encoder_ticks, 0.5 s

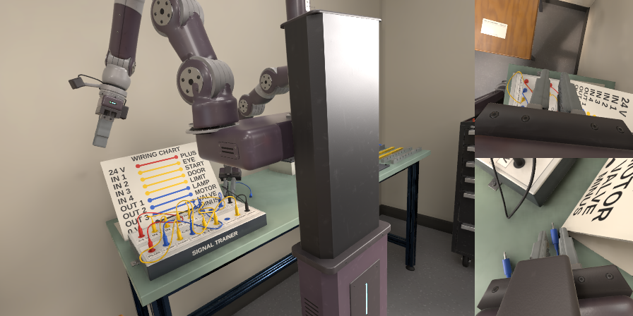R joints -3 89 16 42 -146 -68 25, 439 -52 850, -46 50 -73, 72 70 2, 20. L joints 27 19 -12 143 -53 28 -70, 303 407 1178, 0 43 -90, 100 1 0, 18. Torso joints 870. Base. Camera -472 482 1240, 81 -54 -22, -57 -81 -12
2014,3064,2225,2522,390,1272,2337,20,2354,2259,1915,3674,1446,2371,1256,18,870,0,0,2048

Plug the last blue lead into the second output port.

2012,3080,2219,2511,391,1274,2339,21,2355,2258,1915,3674,1447,2371,1255,18,870,0,0,2048
